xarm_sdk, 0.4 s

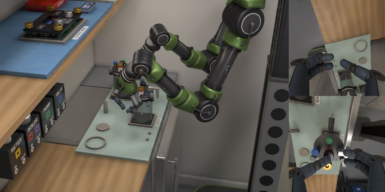R 465 96 220, -9 -1 -100, -98 -20 9, 27, tips 0 -22 128, 12 22 131, -12 22 130. L 486 399 247, 1 0 -100, 95 -33 1, 13, tips 0 16 129, 12 -15 131, -12 -15 130. Base. Camera 124 1795 1117, 18 -85 -49, -98 -21 0
right.set_servo_cartesian([464.8, 95.9, 219.6, 175.0, 0.3, -78.2])
right.set_gripper_position(184)
right.move_thumb(0.0, -22.0, 127.7)
right.move_index(11.5, 22.3, 130.9)
right.move_middle(-11.5, 22.5, 130.4)
left.set_servo_cartesian([486.1, 399.4, 246.8, 179.6, 0.0, 70.9])
left.set_gripper_position(90)
left.move_thumb(0.0, 15.7, 129.3)
left.move_index(11.5, -14.9, 130.5)
left.move_middle(-11.5, -14.6, 130.5)
base.move(0.0, 0.0, 0.0)

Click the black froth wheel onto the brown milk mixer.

right.set_servo_cartesian([464.7, 95.9, 195.5, 174.8, 0.2, -78.2])
right.set_gripper_position(202)
right.move_thumb(0.0, -25.0, 130.8)
right.move_index(11.5, 21.7, 130.9)
right.move_middle(-11.5, 22.6, 130.3)
left.set_servo_cartesian([486.6, 399.5, 246.5, 179.7, 0.1, 70.9])
left.set_gripper_position(92)
left.move_thumb(0.0, 15.5, 128.9)
left.move_index(11.5, -14.6, 130.4)
left.move_middle(-11.5, -14.2, 130.4)
